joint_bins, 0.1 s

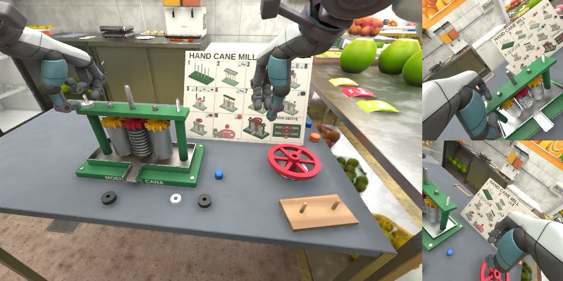R joints 145 46 -83 123 78 -83 64, 667 -64 216, 0 0 -100, 97 26 0, 29, tips 21 34 153, 34 82 154, 9 83 154. L joints -3 101 62 124 84 -73 41, 646 362 205, 1 1 -100, -99 10 -1, 21, tips 24 -29 133, 26 -86 135, 9 -54 91. Torso joints 236. Base. Head 8 36. Camera 278 11 397, 80 11 -59, 13 -99 0

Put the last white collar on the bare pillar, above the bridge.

128 128 128 128 128 128 128 62 128 128 128 128 128 128 128 128 128 131 127 129 136 134 129 122 45 128 128 128 128 128 128 128 128 128 128 128 128 128 128 128
